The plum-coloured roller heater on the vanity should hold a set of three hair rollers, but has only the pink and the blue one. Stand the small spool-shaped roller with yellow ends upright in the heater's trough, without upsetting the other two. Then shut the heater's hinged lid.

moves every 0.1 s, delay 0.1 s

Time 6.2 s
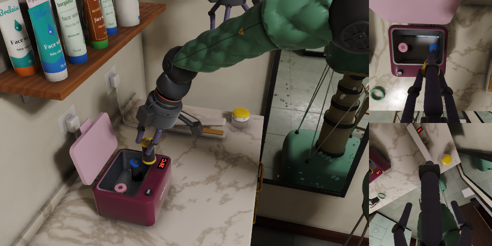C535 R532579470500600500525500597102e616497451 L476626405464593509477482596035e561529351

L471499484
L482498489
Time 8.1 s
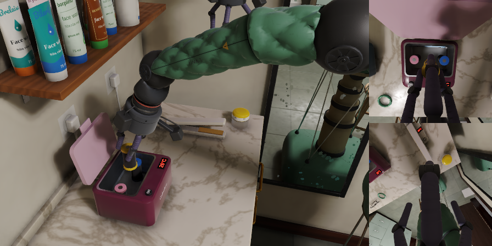C535 R532579470500600500525500597102e616497451 L466627399464593509476481595035e557537350

L499539497
L500542498
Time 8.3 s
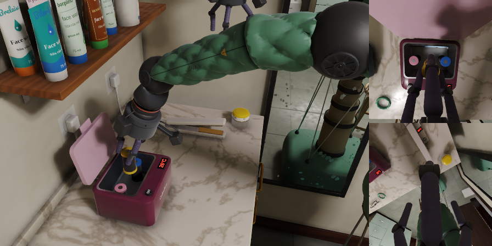C535 R532579470500600500525500597102e616497451 L466632399464593509476482595035e555541350

L501539498
L501532499
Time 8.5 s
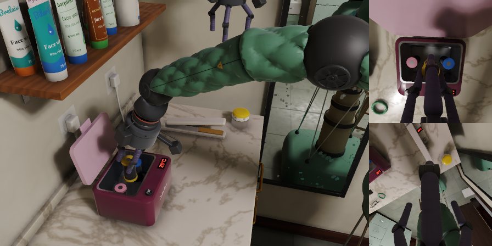C535 R532579470500600500525500597102e616497451 L466639399464593509476482595035e555546351

L501525498
L501517499
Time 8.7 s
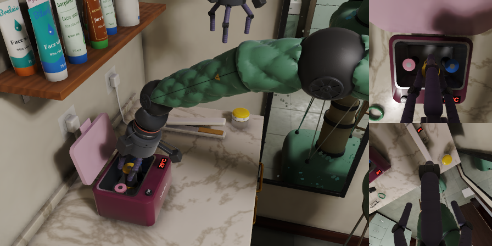C535 R532579470500600500525500597102e616497451 L466645399464593509476481595035e554549351

L501510499
hold
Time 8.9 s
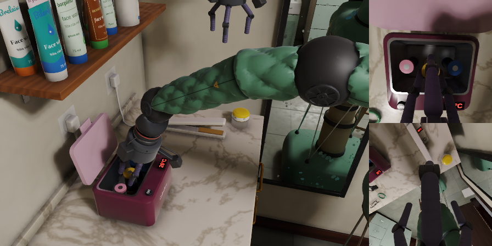C535 R532579470500600500525500597102e616497451 L465647399464593509476481595035e554550351

hold
hold
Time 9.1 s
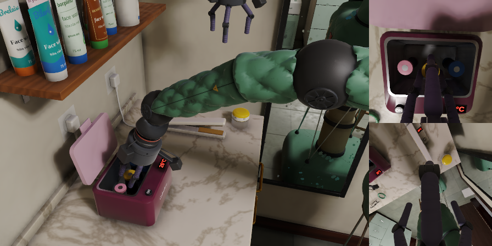C535 R532579470500600500525500597102e616497451 L466649399464593509476481595035e554551351

L501499499500500500510
L501499499500500500508
hold
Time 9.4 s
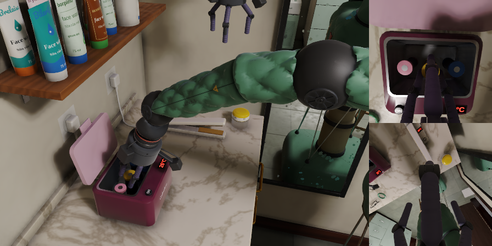C535 R532579470500600500525500597102e616497451 L466649399464593509476481595035e554551351

hold
L502496498
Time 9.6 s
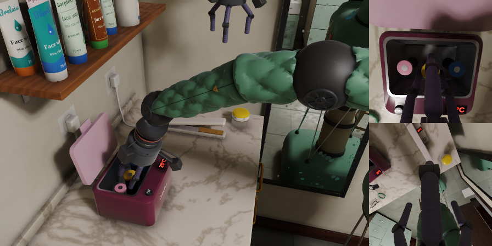C535 R532579470500600500525500597102e616497451 L466649399464593509476482595043e554551352

L506486497
L509474496501500501500
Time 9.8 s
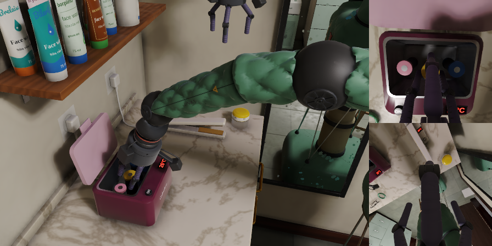C535 R532579470500600500525500597102e616497451 L466649399464593509476482595043e554551352

L508459497501500504500
L502448499502500508508
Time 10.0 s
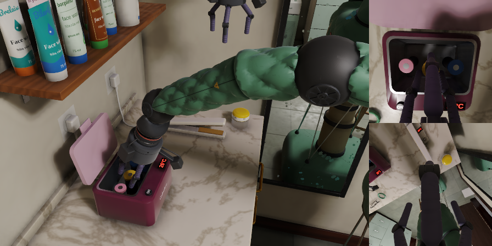C535 R532579470500600500525500597102e616497451 L467645398463593509477481595043e555545350

L490439502503500513500e509459491
L479434505505500518514e509465492
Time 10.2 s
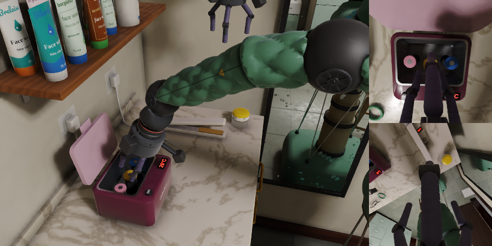C535 R532579470500600500525500597102e616497451 L467639398461591510477480595043e556541349

L472431508506500521500
L469431509507500523519
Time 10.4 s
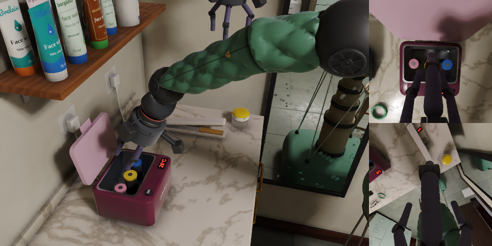C535 R532579470500600500525500597102e616497451 L464629399453587512479476595043e557535347

L469437508507500524500
L469445508507500524500
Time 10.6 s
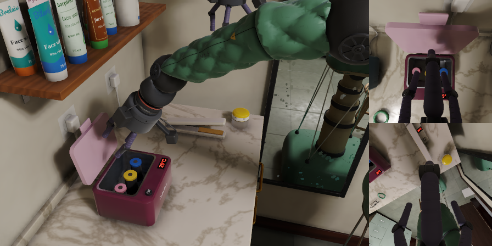C535 R532579470500600500525500597102e616497451 L458616401440578515483469594062e560529346

L470460508506500522500
L472475508506501520500
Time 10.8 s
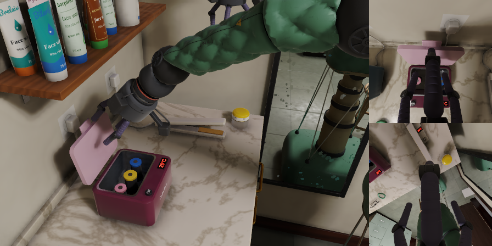C535 R532579470500600500525500597102e616497451 L453608402430569517487464592062e562529346

L476487507505501517500
L481494505504500513500
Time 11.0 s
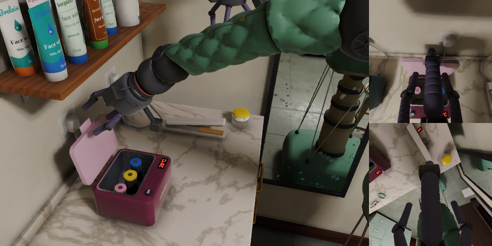C535 R532579470500600500525500597102e616497451 L448604403423561519492460591062e562533346

L489496502502500509500
L495498500
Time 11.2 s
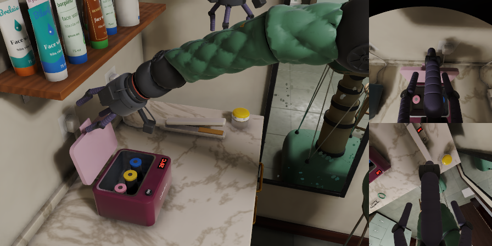C535 R532579470500600500525500597102e616497451 L445603404419555521495458591062e563537347

hold
hold
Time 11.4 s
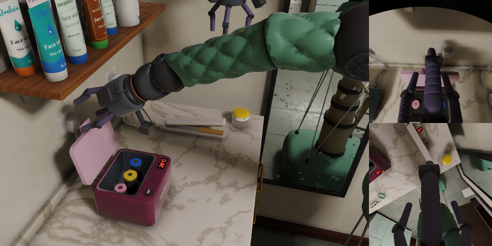C535 R532579470500600500525500597102e616497451 L444603405418553521496458591062e563538347

hold
L502499499
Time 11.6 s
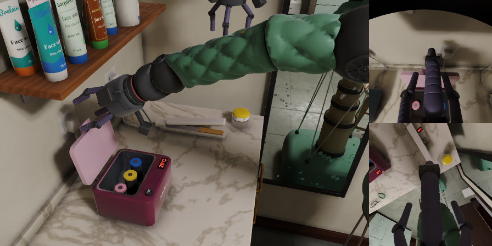C535 R532579470500600500525500597102e616497451 L444603404418553521496458591062e563538347

L501500499
L497503500
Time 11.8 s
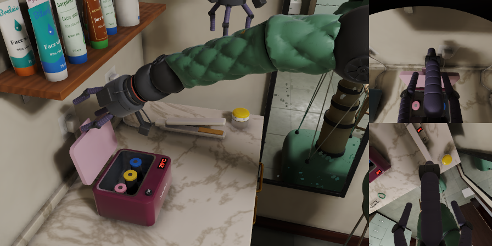C535 R532579470500600500525500597102e616497451 L444603405418553521496458591062e563538347

L492506501
L489509502
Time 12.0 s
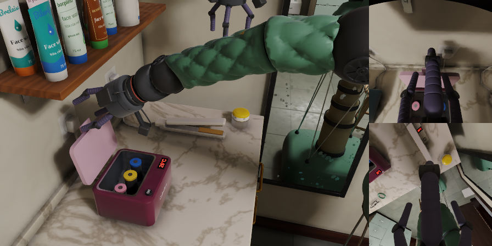C535 R532579470500600500525500597102e616497451 L443604405418553521496458591062e562540348

L489509502
L493506501
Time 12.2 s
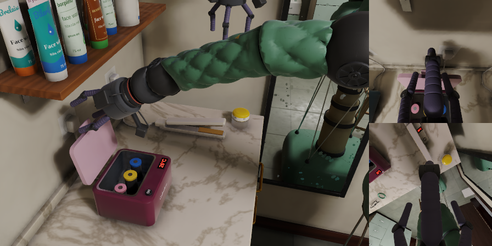C535 R532579470500600500525500597102e616497451 L441606405418553521496458591062e561542349

L497502500
hold
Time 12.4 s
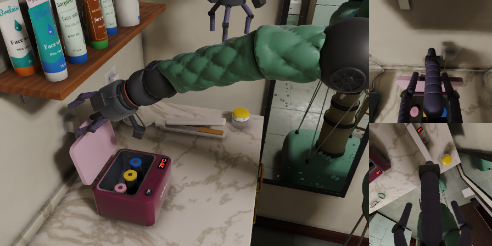C535 R532579470500600500525500597102e616497451 L440607406418553521496458591062e560543349

L501498499500500500487
L502499499
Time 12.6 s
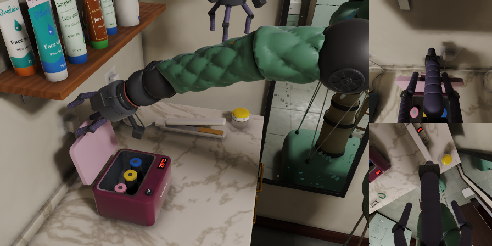C535 R532579470500600500525500597102e616497451 L440607406418553521496458591062e560543350

hold
hold
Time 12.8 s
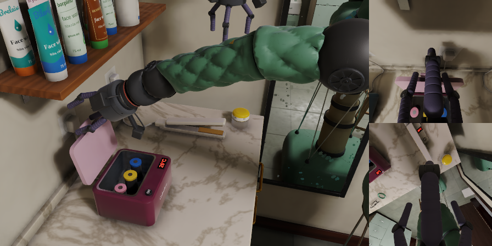C535 R532579470500600500525500597102e616497451 L440607406418553521496458591056e560543350

hold
hold
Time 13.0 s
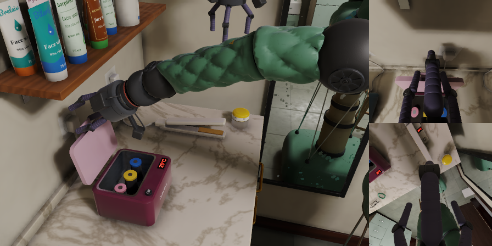C535 R532579470500600500525500597102e616497451 L440607406418553521496458591052e560543350

L503498499
L508497497
L515496495500500499500
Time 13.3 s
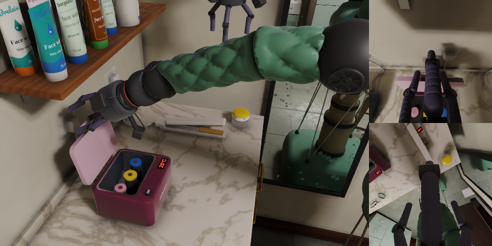C535 R532579470500600500525500597102e616497451 L440607406418553521496458591052e560543350

L526495492500500497500
L536496490499500495500
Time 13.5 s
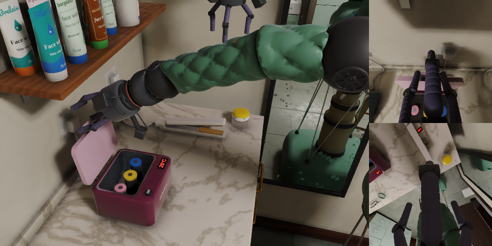C535 R532579470500600500525500597102e616497451 L442607405418553521496458591052e561542349

L546500487499500494500
L553506485498500494500
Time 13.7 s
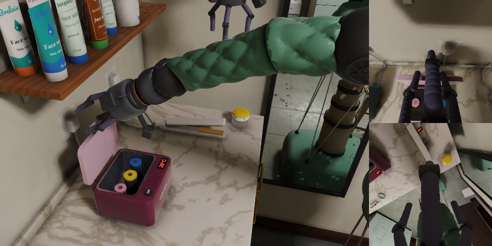C535 R532579470500600500525500597102e616497451 L447606404419555520495458591053e563539347

L556515484498500493500
L556523485498500493500e520483486
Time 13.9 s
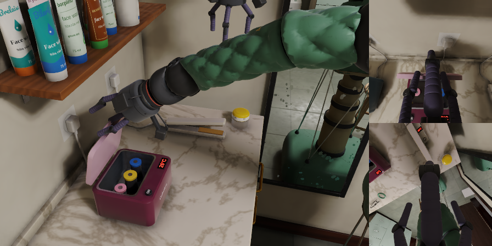C535 R532579470500600500525500597102e616497451 L458608401421558520493460591053e570533343

L552532486498500492500e517493489
L546538487498500492500e513501492
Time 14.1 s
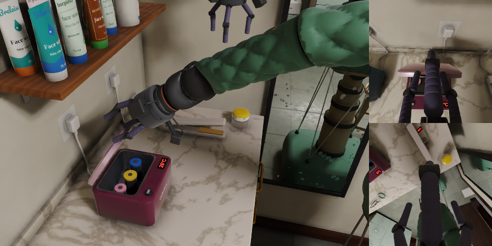C535 R532579470500600500525500597102e616497451 L466612399424561519491461592053e573530341

L538541490498500493500e507509497
L530541492499500494500e502512499
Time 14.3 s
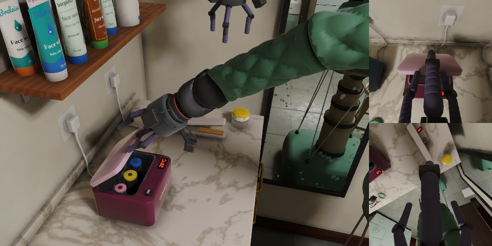C535 R532579470500600500525500597102e616497451 L473618397426565519490462592053e576531340

L522537494499500495500
L516533496499500496500
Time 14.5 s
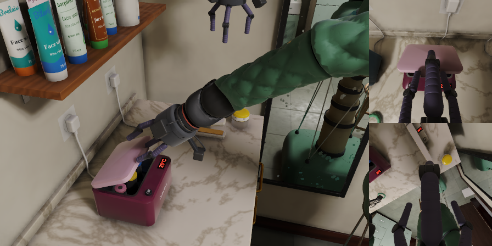C535 R532579470500600500525500597102e616497451 L476625396428567518489463592053e576533340

L511527497499500496500
L507520498
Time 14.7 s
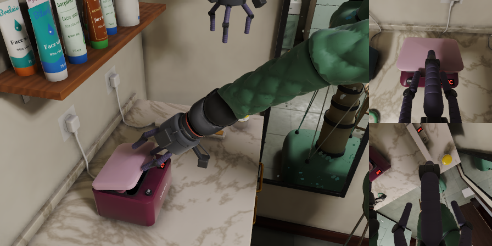C535 R532579470500600500525500597102e616497451 L478629396429568518488464592053e576534340

L505514499
L504510499
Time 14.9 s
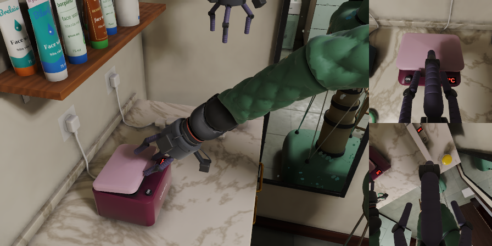C535 R532579470500600500525500597102e616497451 L479633396430569517488464593052e575537340

L503506499500500499500
L502503499
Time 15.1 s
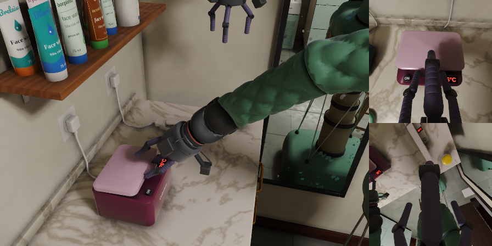C535 R532579470500600500525500597102e616497451 L479634395430569517488464593052e575537340

L502502499
L502501499500500499500
